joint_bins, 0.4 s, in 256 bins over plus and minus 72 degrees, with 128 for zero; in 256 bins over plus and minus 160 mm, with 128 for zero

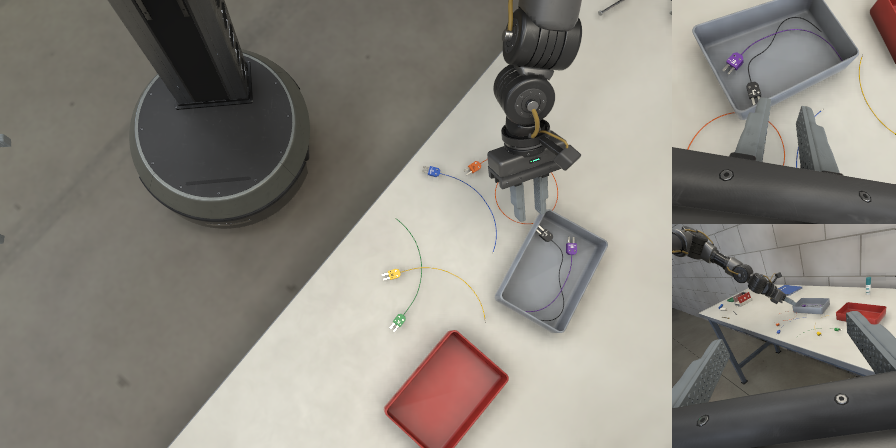R joints 35 41 -26 121 -50 18 -115, 450 -85 1195, 5 100 -7, 100 -5 0, 110. L joints 72 85 -117 97 -2 -21 -77, 481 642 932, 68 17 -71, 25 -97 0, 26. Torso joints 847. Camera 665 311 1855, -20 1 -98, 9 100 -1

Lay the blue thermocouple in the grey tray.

128 128 128 128 128 128 128 255 120 125 126 155 136 77 147 60 128
